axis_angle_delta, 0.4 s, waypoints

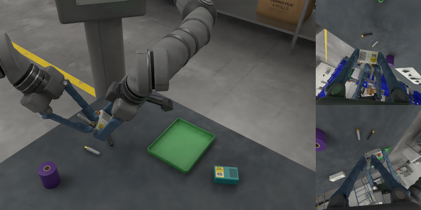R 584 -106 133, 7 60 -80, -78 54 33, 17. L 573 -67 111, -38 -41 -83, 89 -39 -22, 59. Camera 1153 -84 653, -74 20 -65, 26 97 1

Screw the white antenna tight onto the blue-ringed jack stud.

right position: 0.0 0.0 0.0; rotation: -0.07 -0.60 0.80 30.7
left position: 0.0 0.0 0.0; gripper: 4.5
